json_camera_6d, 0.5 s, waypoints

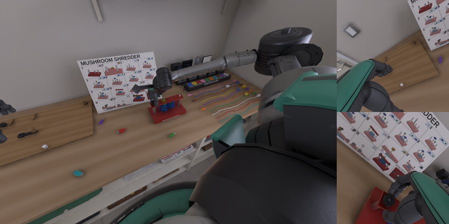R -75 -54 604, -2 67 75, -42 -68 60, 35, tips 15 21 125, 23 71 125, 7 71 125, -10 40 65, -21 39 60. L -440 29 301, -2 68 74, 60 60 -53, 96, tips 15 12 123, 21 -106 124, 4 -106 125, -13 -107 122, -28 -104 102. Base. Head -37 46. Camera 529, 2 -68 -74
{"right": {"position": [-0.075, -0.054, 0.604], "rotation": [-0.909, 0.301, -0.288, -0.416, -0.682, 0.601], "gripper": 0.035, "thumb": [0.015, 0.021, 0.125], "index": [0.023, 0.071, 0.125], "middle": [0.007, 0.071, 0.125], "ring": [-0.010, 0.040, 0.065], "little": [-0.021, 0.039, 0.060]}, "left": {"position": [-0.440, 0.029, 0.301], "rotation": [0.798, -0.434, 0.419, 0.603, 0.596, -0.531], "gripper": 0.096, "thumb": [0.015, 0.012, 0.123], "index": [0.021, -0.106, 0.124], "middle": [0.004, -0.106, 0.125], "ring": [-0.013, -0.107, 0.122], "little": [-0.028, -0.104, 0.102]}, "base": [0.000, 0.000, 0.000], "head": [-0.647, 0.802]}

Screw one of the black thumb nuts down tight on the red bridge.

{"right": {"position": [-0.077, -0.056, 0.605], "rotation": [-0.965, 0.182, -0.188, -0.261, -0.715, 0.649], "gripper": 0.026, "thumb": [0.015, 0.029, 0.123], "index": [0.023, 0.068, 0.125], "middle": [0.007, 0.067, 0.125], "ring": [-0.010, 0.040, 0.065], "little": [-0.021, 0.039, 0.060]}, "left": {"position": [-0.440, 0.029, 0.301], "rotation": [0.798, -0.434, 0.419, 0.603, 0.596, -0.531], "gripper": 0.096, "thumb": [0.015, 0.012, 0.123], "index": [0.021, -0.106, 0.124], "middle": [0.004, -0.106, 0.125], "ring": [-0.013, -0.107, 0.122], "little": [-0.028, -0.104, 0.102]}, "base": [0.000, 0.001, 0.000], "head": [-0.649, 0.800]}
